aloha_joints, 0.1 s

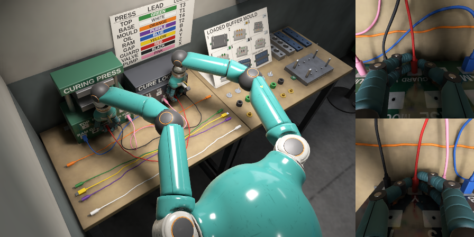R joints 121 49 -82 62 99 -87 -56, 658 -159 47, 3 1 -100, -10 100 1, 8, tips 0 -13 145, 12 12 146, -12 13 147. L joints 141 -4 125 67 75 79 55, 657 196 47, 6 0 -100, 8 100 1, 9, tips 0 13 145, 12 -12 146, -12 -13 147. Torso joints 343. Base. Camera -78 385 1025, 50 -38 -78, -56 -83 5
[2.461, -0.071, 2.187, 1.170, 1.304, 1.383, 0.969, 0.07, 0.000, 0.013, 0.145, 0.012, -0.012, 0.146, -0.012, -0.013, 0.147, 2.107, 0.857, -1.437, 1.085, 1.723, -1.522, -0.981, 0.07, 0.000, -0.013, 0.145, 0.012, 0.012, 0.146, -0.012, 0.013, 0.147, 0.343, 0.000, 0.000, 0.000]

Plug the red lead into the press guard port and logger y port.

[2.462, -0.074, 2.188, 1.174, 1.304, 1.383, 0.967, 0.15, 0.000, 0.018, 0.146, 0.012, -0.018, 0.147, -0.012, -0.017, 0.147, 2.106, 0.856, -1.438, 1.086, 1.723, -1.522, -0.979, 0.14, 0.000, -0.019, 0.145, 0.012, 0.017, 0.146, -0.012, 0.017, 0.146, 0.343, 0.000, 0.000, 0.000]
